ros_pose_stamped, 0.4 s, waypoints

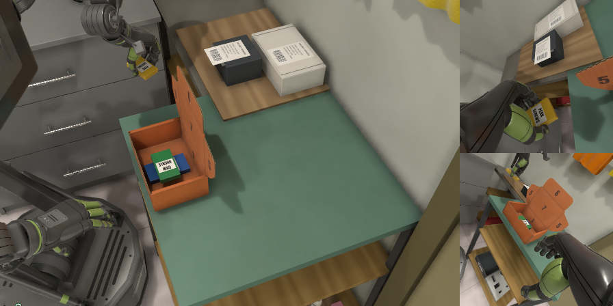R 324 -246 901, 10 18 -98, 48 85 21, 70, tips 15 4 125, 21 89 126, 4 89 125, -13 90 122, -27 91 109. L 314 253 908, -13 4 -99, -52 -86 3, 42, tips 15 -18 124, 21 -73 126, 5 -77 124, -13 -74 121, -28 -74 110. Base. Camera 699 -680 1728, -11 63 -77, 99 16 -1
right_pose: {position: {x: 0.3240, y: -0.2456, z: 0.9008}, orientation: {x: 0.250, y: 0.963, z: 0.102, w: 0.024}}
right_gripper: {position: 0.0700}
right_thumb: {thumb_x: 0.0152, thumb_y: 0.0043, thumb_z: 0.1246}
right_index: {index_x: 0.0214, index_y: 0.0895, index_z: 0.1256}
right_middle: {middle_x: 0.0036, middle_y: 0.0890, middle_z: 0.1253}
right_ring: {ring_x: -0.0128, ring_y: 0.0898, ring_z: 0.1217}
right_little: {little_x: -0.0274, little_y: 0.0911, little_z: 0.1086}
left_pose: {position: {x: 0.3141, y: 0.2528, z: 0.9076}, orientation: {x: -0.961, y: 0.269, z: 0.066, w: 0.002}}
left_gripper: {position: 0.0418}
left_thumb: {thumb_x: 0.0153, thumb_y: -0.0184, thumb_z: 0.1245}
left_index: {index_x: 0.0211, index_y: -0.0732, index_z: 0.1255}
left_middle: {middle_x: 0.0045, middle_y: -0.0772, middle_z: 0.1243}
left_ring: {ring_x: -0.0128, ring_y: -0.0738, ring_z: 0.1213}
left_little: {little_x: -0.0276, little_y: -0.0736, little_z: 0.1096}
base: {forward: 0.0000, left: 0.0000, turn_left: 0.000}

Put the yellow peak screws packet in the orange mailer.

right_pose: {position: {x: 0.3240, y: -0.2469, z: 0.9001}, orientation: {x: 0.249, y: 0.963, z: 0.101, w: 0.025}}
right_gripper: {position: 0.0693}
right_thumb: {thumb_x: 0.0153, thumb_y: 0.0050, thumb_z: 0.1249}
right_index: {index_x: 0.0214, index_y: 0.0897, index_z: 0.1256}
right_ring: {ring_x: -0.0127, ring_y: 0.0895, ring_z: 0.1213}
right_little: {little_x: -0.0283, little_y: 0.0906, little_z: 0.1085}
left_pose: {position: {x: 0.3396, y: 0.1317, z: 0.9009}, orientation: {x: -0.907, y: 0.421, z: 0.007, w: 0.000}}
left_gripper: {position: 0.0271}
left_thumb: {thumb_x: 0.0173, thumb_y: -0.0324, thumb_z: 0.1225}
left_index: {index_x: 0.0209, index_y: -0.0627, index_z: 0.1236}
left_middle: {middle_x: 0.0045, middle_y: -0.0775, middle_z: 0.1243}
left_ring: {ring_x: -0.0127, ring_y: -0.0714, ring_z: 0.1207}
left_little: {little_x: -0.0276, little_y: -0.0734, little_z: 0.1096}
base: {forward: 0.0001, left: -0.0004, turn_left: 0.000}
